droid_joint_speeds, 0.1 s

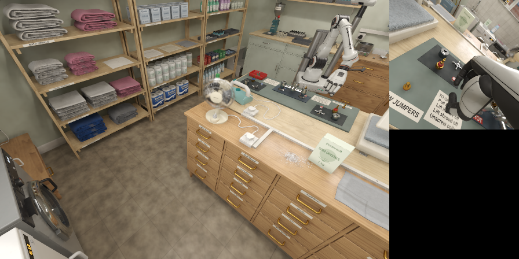R joints -15 -1 121 -47 39 49, 590 85 952, 1 -1 -100, 96 -29 1, 11, tips 24 43 154, 25 90 156, 9 61 105, -14 57 94, -30 56 84. Torso joints 436. Base. Camera 2167 -426 1662, -69 -29 -66, -40 91 2

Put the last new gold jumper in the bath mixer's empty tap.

[-0.27, 0.23, -0.09, 0.33, -0.40, -0.43, 0.92, 0.000, 0.000, 0.000, 0.000, 0.000, 0.000, 0.000, 0.000, 0.000, 0.000, 0.000, 0.000, 0.000, 0.000, 0.000, 0.000, 0.000, 0.000, 0.00]
